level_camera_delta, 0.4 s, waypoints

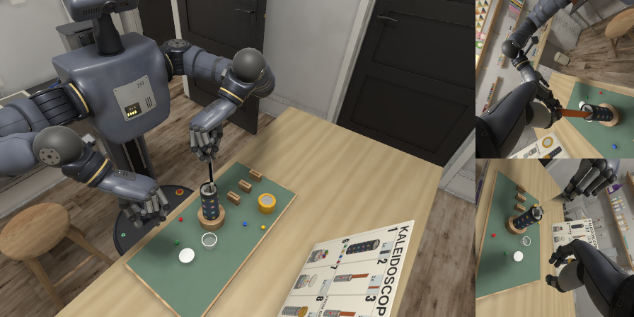R -190 509 324, 11 93 -35, 96 0 28, 22, tips 15 28 125, 24 66 126, 7 66 126, -10 40 66, -21 39 60. L -65 453 466, 6 93 -37, 93 9 36, 0, tips 15 -40 124, 23 -52 126, 6 -52 126, -10 -43 57, -22 -41 52. Camera 730, 1 70 71, 100 -1 0

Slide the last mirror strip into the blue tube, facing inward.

R500500500500500500501t500500500i500500500m500500500r500500500l500500500 L500544500500500500501t501491497i499505498m499505498r500500500l500500500
